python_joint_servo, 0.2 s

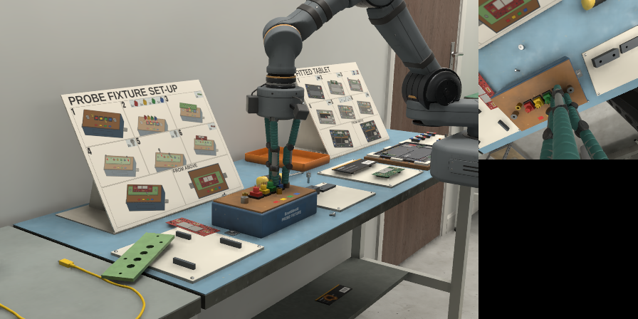R joints -29 -29 31 97 -17 61 26, 400 403 81, 1 1 -100, 28 -96 0, 18. Torso joints 664. Base. Camera -339 1499 429, 59 -77 -23, -79 -61 1
arm.servo_j([-0.505, -0.512, 0.535, 1.691, -0.289, 1.062, 0.453])
arm.gripper.move(0.018)
torso.move(0.664)
base.move(0.000, 0.000, 0.000)

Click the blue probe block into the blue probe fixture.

arm.servo_j([-0.510, -0.507, 0.517, 1.675, -0.303, 1.104, 0.440])
arm.gripper.move(0.026)
